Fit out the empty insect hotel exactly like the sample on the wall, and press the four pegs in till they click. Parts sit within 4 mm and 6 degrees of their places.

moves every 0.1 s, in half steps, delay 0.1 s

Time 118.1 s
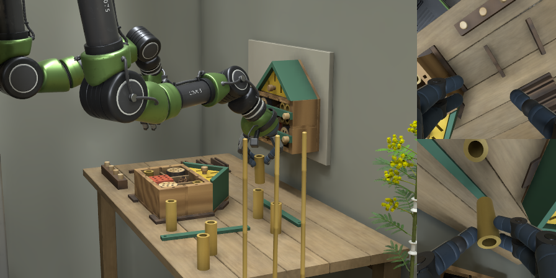C512 R528603669504588547401498512017t500483645i512517647m488518646e452549579 L460591725500600500525500597054t500536645i512465647m488465647e384550662

R369450520500464500500
R368452522501464503500
R369456525501462503500
R369458529501460503500
R369464534502458501500
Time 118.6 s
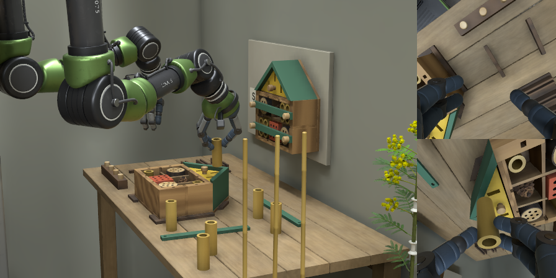C512 R502593673493589546401498488017t500483645i512517647m488518646e444550571 L460591725500600500525500597054t500536645i512465647m488465647e384550662

R368468538502456501500
R373480543500454500500
R379492549499452502500
R397520557499452502500
R418546560501454503500
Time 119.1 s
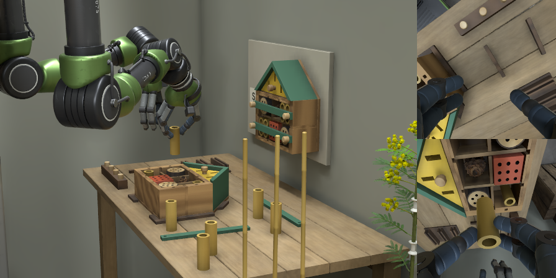C512 R476587680479589541409498458017t500483645i512517647m488518646e443550569 L460591725500600500525500597054t500536645i512465647m488465647e384550662

R450564552502464501500
R478566538502476501500
R494548522
R501524510502494501500
R502508501
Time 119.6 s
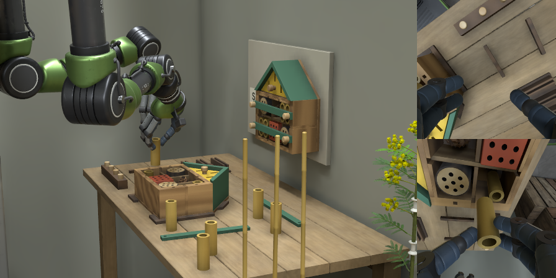C512 R465598690470589535421497438017t500483645i512517647m488518646e445550576 L460591726500600500525500597054t500536645i512465647m488465647e384550662

hold
hold
hold
R501498498497500498500
R504500497492500498500
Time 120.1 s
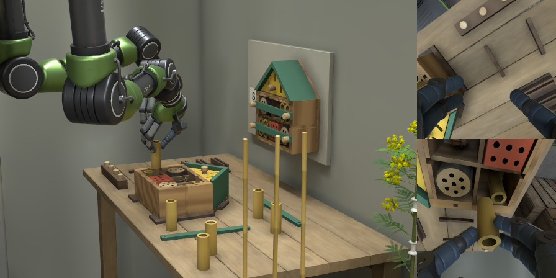C512 R465599690469588535422498438017t500483645i512517647m488518646e445550576 L460591725500600500525500597054t500536645i512465647m488465647e384550662

R508500498487500495500
R509500496485500494500
R506500497
Rt500508498i500492497
hold
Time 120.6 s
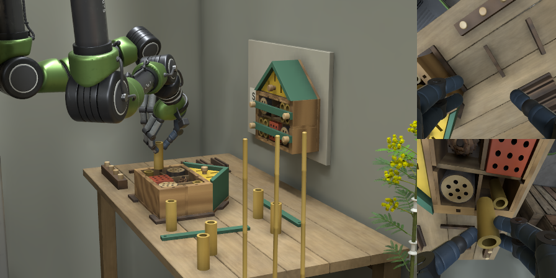C512 R467600690472592528422495438017t500483645i512517647m488518646e446550579 L460591725500600500525500597054t500536645i512465647m488465647e384550662

R499502497
R499506497
R499510497
R499512497
R495510497
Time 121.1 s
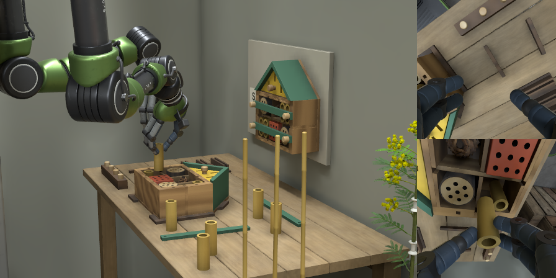C512 R467601690472592528422495438017t500483646i512516646m488517646e446550580 L460591725500600500525500597054t500536645i512465647m488465647e384550662

R491506495
R488502493
R488502493
R491504495
R495506497
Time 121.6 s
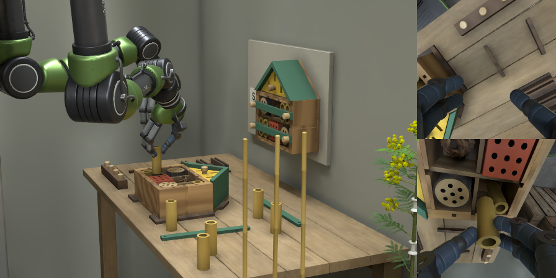C512 R465602689472592528422495438017t500483646i512516646m488517646e445550579 L460591725500600500525500597054t500536645i512465647m488465647e384550662

R497508498
R499510497
R499510497
R499508497
hold
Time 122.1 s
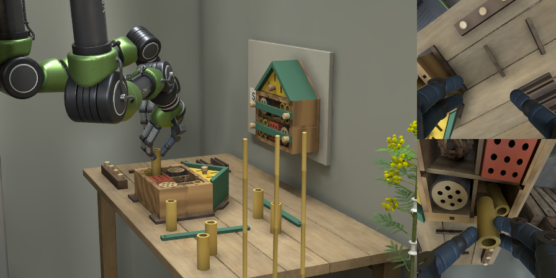C512 R465604689472592528422495438017t500483646i512516646m488517646e445550578 L460591725500600500525500597054t500536645i512465647m488465647e384550662

hold
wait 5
R497498496
hold
hold
R499500497
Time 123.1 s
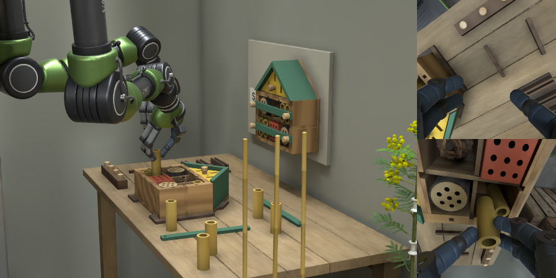C512 R465604689472592528422495438017t500483646i512516646m488517646e445550578 L460591725500600500525500597054t500536645i512465647m488465647e384550662

hold
R499502497
R500516500
R500534500
R501544503
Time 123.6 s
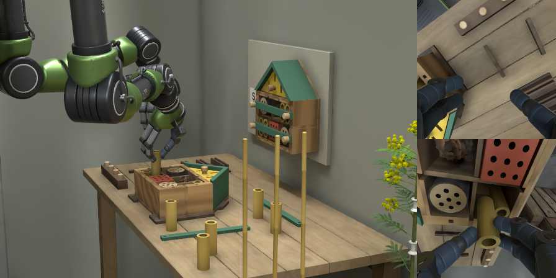C512 R465606689472592528422495438017t500483646i512516646m488517646e445550578 L460591725500600500525500597054t500536645i512465647m488465647e384550662

R502542501
R500528500
hold
hold
hold
